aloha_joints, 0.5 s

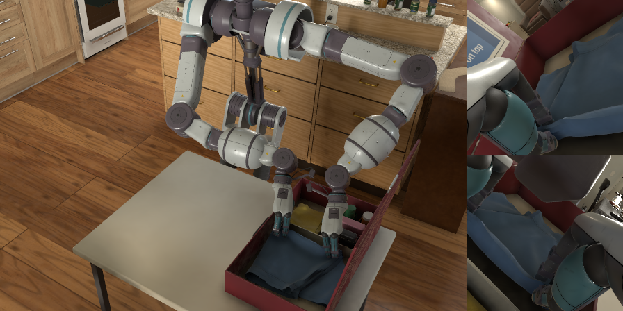R joints 61 -13 -92 81 3 -78 81, 511 450 61, 19 10 -98, 93 31 21, 2, tips 22 39 153, 29 63 155, 4 61 154. L joints 37 90 -68 111 4 -41 94, 510 631 61, 14 20 -97, -93 -31 -20, 4, tips 20 -37 154, 29 -60 154, 6 -62 155. Torso joints 551. Base. Camera 1697 956 1360, -68 -41 -60, -52 85 1
[0.648, 1.571, -1.183, 1.929, 0.068, -0.720, 1.639, 0.03, 0.020, -0.037, 0.154, 0.029, -0.060, 0.154, 0.006, -0.062, 0.155, 1.069, -0.224, -1.604, 1.409, 0.050, -1.362, 1.413, 0.02, 0.022, 0.039, 0.153, 0.029, 0.063, 0.155, 0.004, 0.061, 0.154, 0.551, 0.000, 0.000, 0.000]

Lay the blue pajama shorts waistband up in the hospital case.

[0.646, 1.570, -1.185, 1.928, 0.068, -0.720, 1.640, 0.00, 0.025, -0.071, 0.142, 0.029, -0.041, 0.145, 0.007, -0.051, 0.149, 1.059, -0.223, -1.599, 1.406, 0.049, -1.359, 1.406, 0.00, 0.025, 0.070, 0.141, 0.028, 0.041, 0.145, 0.006, 0.052, 0.150, 0.551, 0.000, 0.000, 0.000]
